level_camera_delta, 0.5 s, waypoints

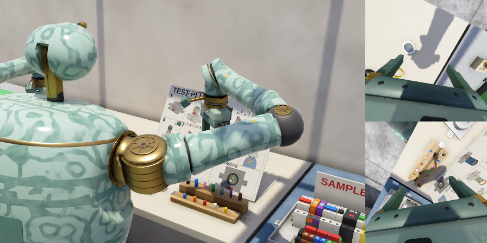R 98 546 1199, 0 100 -1, -31 0 95, 110. L -505 620 1597, -1 100 0, -90 -1 43, 110. Base. Camera 748, 1 37 93, 100 -2 0

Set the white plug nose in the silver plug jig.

R500500501500500500500 L500500501500500500500 B554574406
